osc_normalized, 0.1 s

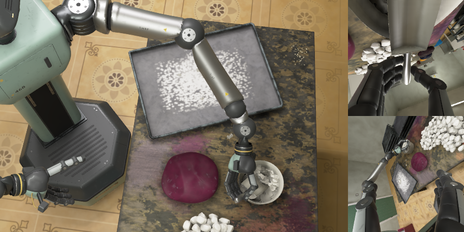R 496 -80 439, 28 78 -56, 19 -62 -76, 126, tips 0 -75 145, 23 74 147, 0 74 147, -23 74 147. L 790 339 144, 64 -53 -56, 77 45 46, 13, tips 0 18 145, 23 -12 146, 0 -13 146, -23 -14 146. Camera 996 -52 1848, -31 21 -93, 61 80 -2

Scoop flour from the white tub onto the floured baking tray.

[0.000, 0.000, 0.000, 0.000, 0.000, 0.000, -1.00, 0.000, 0.000, 0.000, 0.000, 0.000, 0.000, 0.000, 0.000, 0.000, 0.000, 0.000, 0.000, 0.000, 0.000, 0.000, 0.000, 0.000, 0.000, 1.00, 0.000, 0.000, 0.000, 0.000, 0.000, 0.000, 0.000, 0.000, 0.000, 0.000, 0.000, 0.000]
